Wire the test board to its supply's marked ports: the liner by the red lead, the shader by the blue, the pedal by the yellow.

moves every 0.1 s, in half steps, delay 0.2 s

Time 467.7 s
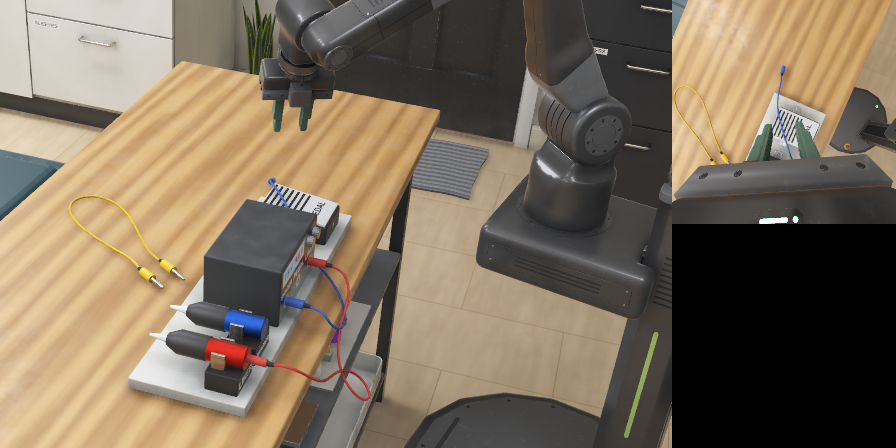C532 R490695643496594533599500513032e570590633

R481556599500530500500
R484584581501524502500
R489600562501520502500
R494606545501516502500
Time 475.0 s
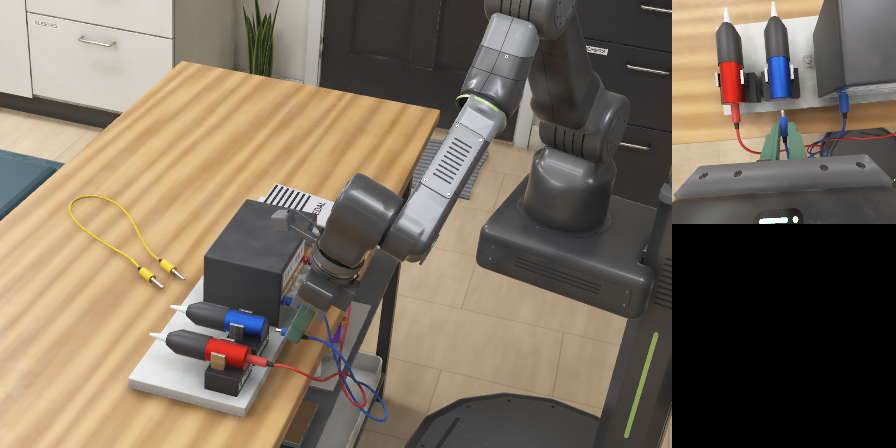C532 R497728541468594510529500596010e569615584

hold
hold
hold
R499498503
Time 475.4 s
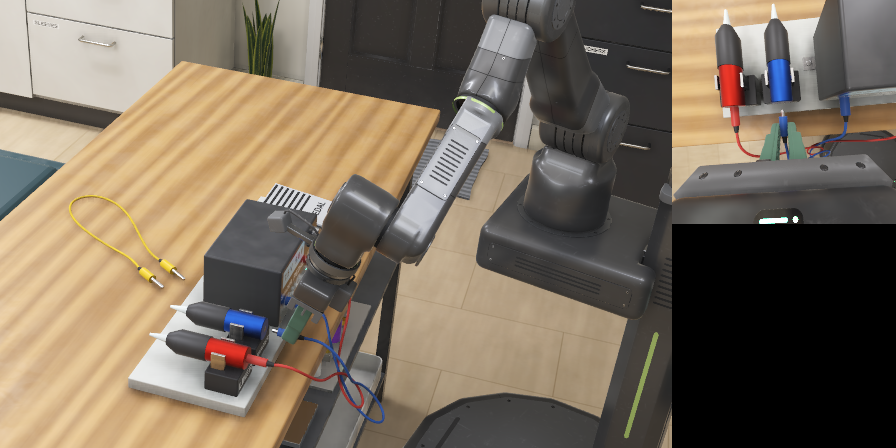C532 R497728541468594510529500596010e569615584

hold
hold
hold
R491500505
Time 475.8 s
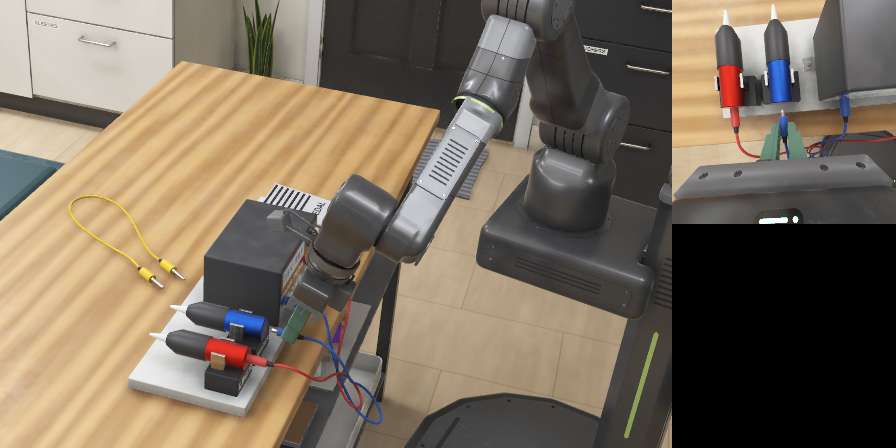C532 R497728541468594510529500596010e568615584

R483502507497498499500
R479502508
R479498508
R477498509
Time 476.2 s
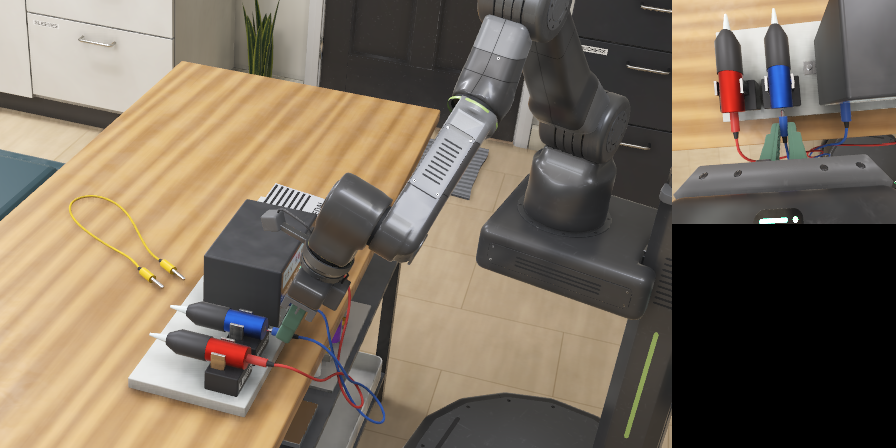C532 R494728542468594509528501596010e567615584

R475500510
R477500509
hold
hold
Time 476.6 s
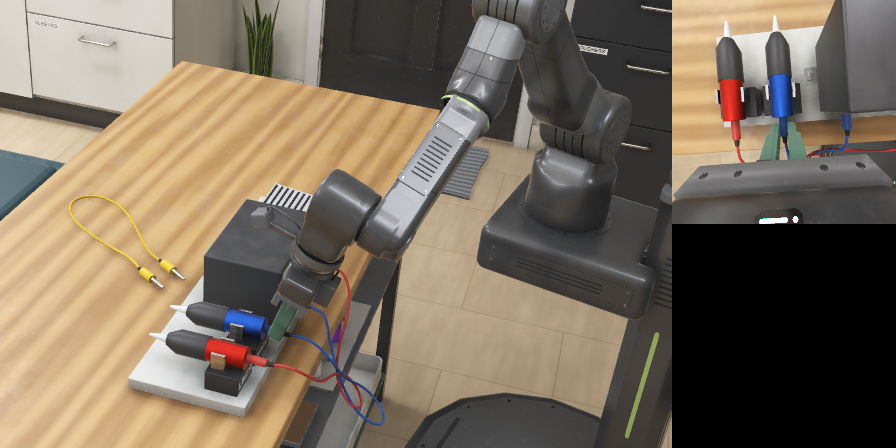C532 R492728543470595508528501596010e565616585

R495500503
R504500500
R504500500
hold
hold
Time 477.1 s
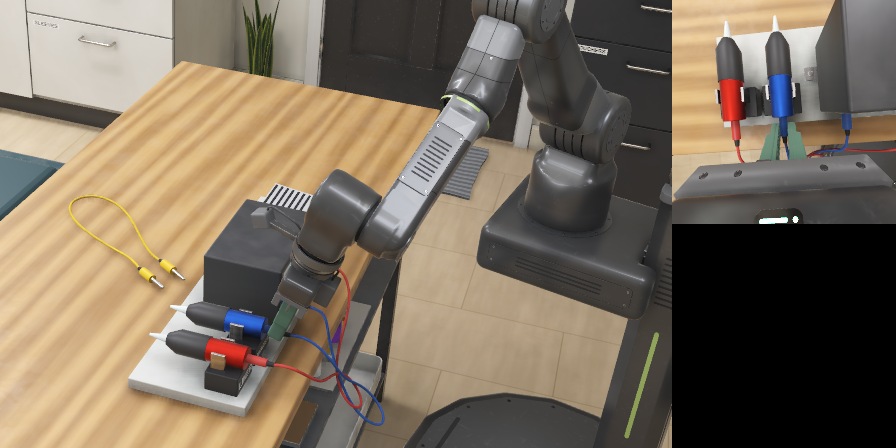C532 R492728543468594509528501596010e566616584

hold
R504500502
R504500500
R506500499
hold
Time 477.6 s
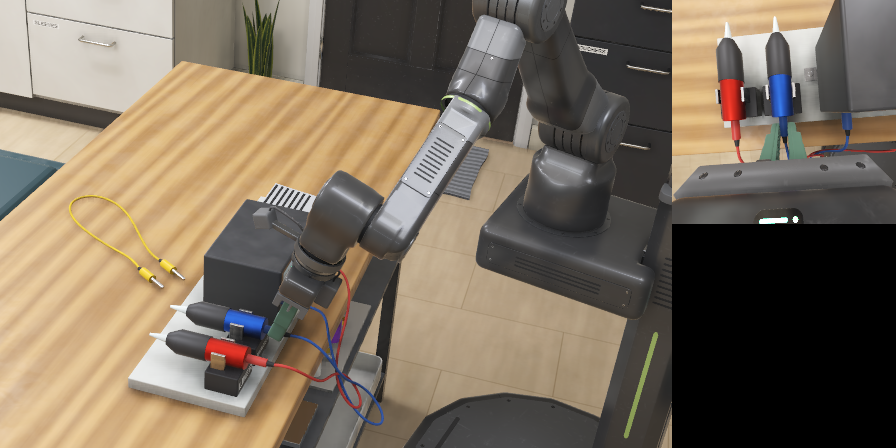C532 R492728543467594509528501596010e566615584

hold
R501498502500500500500
hold
R503498501
hold
R501498502
